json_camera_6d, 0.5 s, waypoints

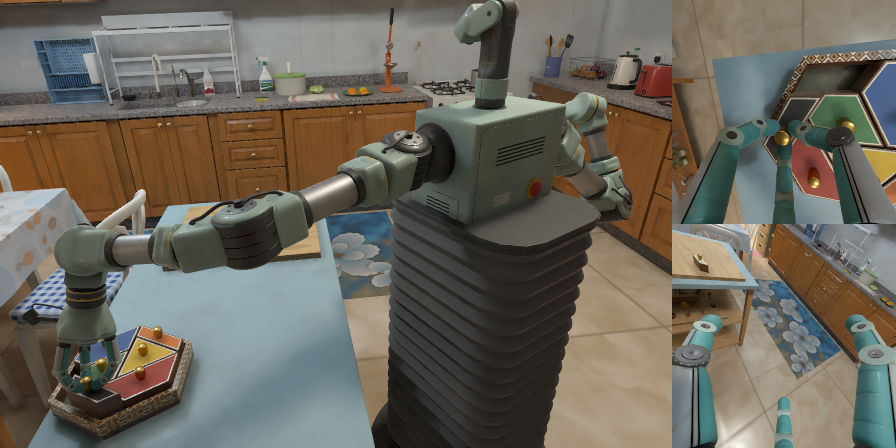R 542 -292 1411, -71 14 69, 65 -27 71, 142, tips 0 -82 147, 71 41 147, -71 41 147. L -438 277 778, -11 97 21, -54 -24 80, 13, tips 0 14 145, 13 -7 145, -13 -7 145. Base. Camera 665, -4 -90 -43
{"right": {"position": [0.542, -0.292, 1.411], "rotation": [-0.287, -0.953, -0.101, 0.647, -0.271, 0.712], "gripper": 0.142, "thumb": [0.000, -0.082, 0.147], "index": [0.071, 0.041, 0.147], "middle": [-0.071, 0.041, 0.147]}, "left": {"position": [-0.438, 0.277, 0.778], "rotation": [-0.831, 0.022, -0.556, -0.545, -0.237, 0.804], "gripper": 0.013, "thumb": [0.000, 0.014, 0.145], "index": [0.013, -0.007, 0.145], "middle": [-0.013, -0.007, 0.145]}, "base": [0.000, 0.000, 0.000]}

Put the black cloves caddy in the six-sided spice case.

{"right": {"position": [0.542, -0.292, 1.411], "rotation": [-0.287, -0.953, -0.099, 0.648, -0.269, 0.713], "gripper": 0.142, "thumb": [0.000, -0.082, 0.147], "index": [0.071, 0.041, 0.147], "middle": [-0.071, 0.041, 0.147]}, "left": {"position": [-0.436, 0.290, 0.784], "rotation": [-0.831, 0.022, -0.556, -0.544, -0.237, 0.805], "gripper": 0.001, "thumb": [-0.001, 0.000, 0.138], "index": [-0.002, 0.003, 0.136], "middle": [0.003, 0.003, 0.136]}, "base": [0.000, 0.000, 0.000]}
